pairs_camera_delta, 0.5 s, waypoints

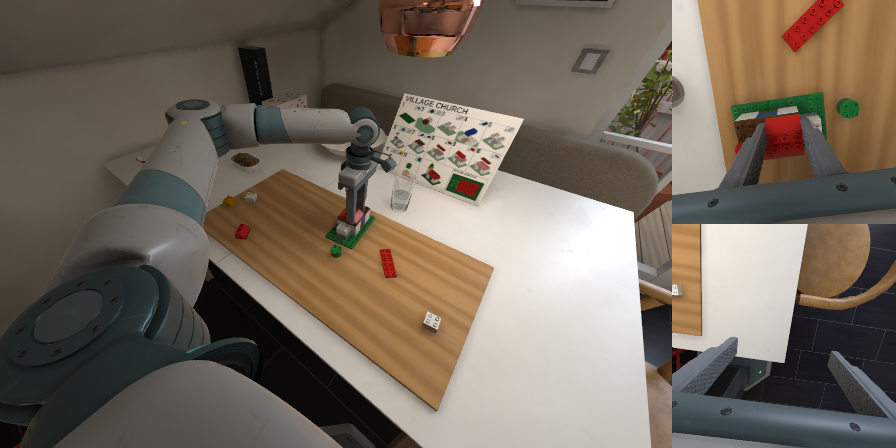R 471 170 176, 0 73 69, 78 43 -45, 128. L 58 -31 751, 0 73 68, -53 58 -62, 47. Base. Head 38 43. Camera 576, 0 -73 -69

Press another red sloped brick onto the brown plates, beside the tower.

R: position x=+0 y=+0 z=+0 rotation rx=+0.0 ry=+0.0 rz=+0.0 | L: position x=+0 y=+10 z=+9 grip=-10 | base forward=+0 left=+0 turn_left=+0.0
